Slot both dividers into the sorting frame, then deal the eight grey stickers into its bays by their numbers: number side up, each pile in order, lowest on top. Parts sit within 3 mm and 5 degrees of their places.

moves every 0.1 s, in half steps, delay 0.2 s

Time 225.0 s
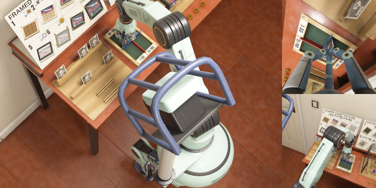C569 R522901466505600497425506566000t500492646i506504646m494504646e554784410

Rt500506497i492495495m508495495
R500502500500500500500t500502499i497498499m503498499
Rt500499500i501501500m499501500
Rt500497500i503502500m497502500
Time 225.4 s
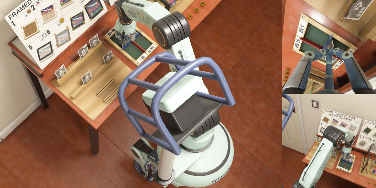C569 R522902465505600497425506565000t500491646i506504646m494504646e554784410

Rt500495500i504502500m496502500
Rt500492500i507503500m493503500
Rt500495500m494503500
Ri504502500
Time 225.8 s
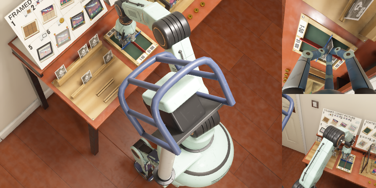C569 R522902465505600497425506566013t500484646i512507646m489507646e554784410

hold
hold
hold
R482506516489500488500
R466514531479500476500
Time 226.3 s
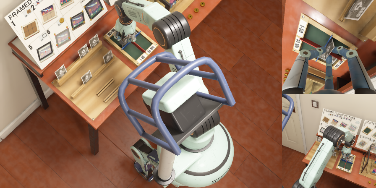C569 R522902465505600497425506566017t500483646i514508646m486508646e554784410

R459522536476500471500
R463524530476500475500
R468532527485502484500
R469538528498500497500
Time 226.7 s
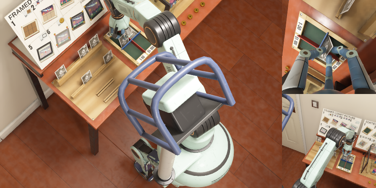C569 R516904471521596483427527563018t500483646i514508646m486508646e544803421

R458528537511500512500
R453506540518500521500
R471478524515500516500
R495456504
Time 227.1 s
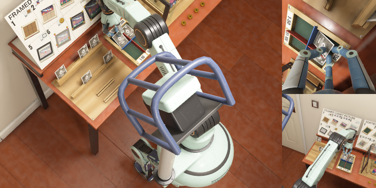C569 R506910479518597485427523564018t500483646i514508646m486508646e541812424

R510458490
R513472488
R508488494
R503496498
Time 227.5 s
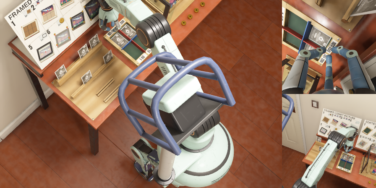C569 R507903479515598488426519565018t500483646i514508646m486508646e543805421

hold
hold
R487478490
R473454478
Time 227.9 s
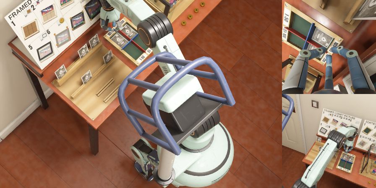C569 R507902478515598488426519565018t500483646i514508646m486508646e543804421

R461436464499500498500
R454428455
R442436446497500500500
R434450439
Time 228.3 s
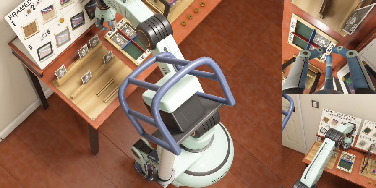C569 R498888470516598488426520565018t500483646i514508646m486508646e541798416

R425472434497500500500
R422488429496500498500
R424502429
R428504434
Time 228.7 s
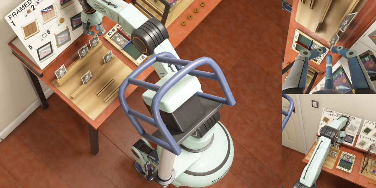C569 R484882457516598486426522564018t500483646i514508646m486508646e535797409

R447506450
R466506468
R485504486
hold
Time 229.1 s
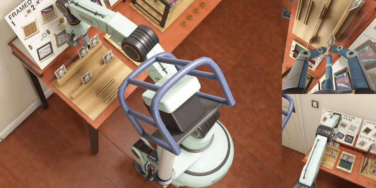C569 R472884446517598486427522564018t500483646i514508646m486508646e529800405

hold
hold
R504518499
R505534496499500498500t500505500i496498500m504498500
R506536495
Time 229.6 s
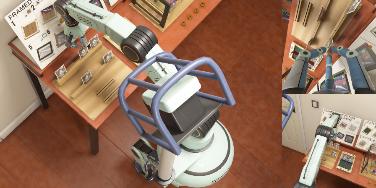C569 R472886445517598485427522564017t500483646i514508646m486508646e529800404

R505528496t500505500i496498500m504498500
R504516499t500505500i496497500m504497500
Rt500505500i496497500m504497500
R500500500t500505500i496497500m504497500
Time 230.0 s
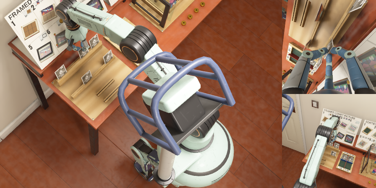C569 R473891445517597485427523564007t500489647i510506647m490506647e528802405

Rt500501499i499499499m501499499
Rt500504498i495497497m505497497
R498496501t500507495i491495494m508495494
R495480504t500509495i490494494m509494494
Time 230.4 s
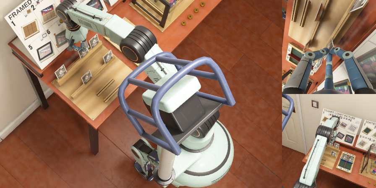C569 R473891445517597485427523564001t500491647i507505646m493505646e528802405

R494462505
R494460505i491494494
R495470504
R497486502m509494494
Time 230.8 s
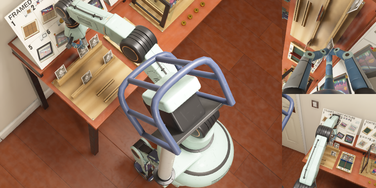C569 R472884446517597485427523564000t500492646i506504645m494504645e528801405

hold
hold
R525498506501500502500m509494495
R552494513
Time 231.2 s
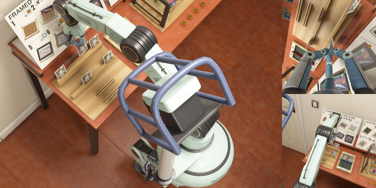C569 R472883446517597485427523564000t500492646i506504645m494504645e528801405

R579490518502500503500
R593490520502500503500
R598488521502500503500
R601488522502500503500
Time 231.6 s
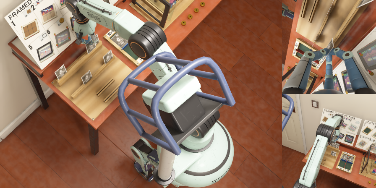C569 R489881450515598487426520564000t500492646i506504645m494504645e538790404

R602490523504500502500
R600494523504500502500
R598500521502500503500
R601508522502502503500
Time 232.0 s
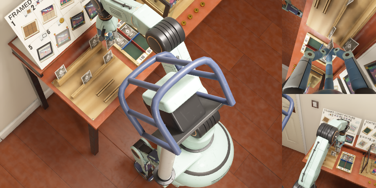C569 R511880455512599489426516565000t500492646i506504645m494504645e551779402

R600516523504502502500
R597522522504500502500
R596528521
R590532520501500502500
